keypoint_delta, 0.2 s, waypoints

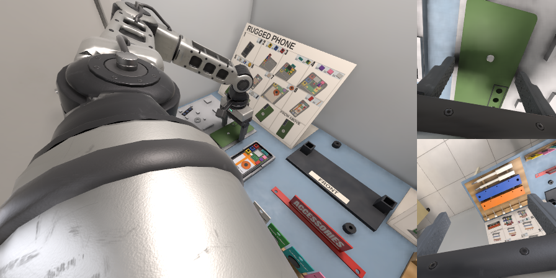R 333 -13 -256, 0 100 0, -40 0 92, 110. L 91 485 465, 0 100 0, -59 0 81, 86. Base. Head 66 49. Camera 508, 0 76 65, 100 0 0

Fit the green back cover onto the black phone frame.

L499500500509500491495500509 E499500
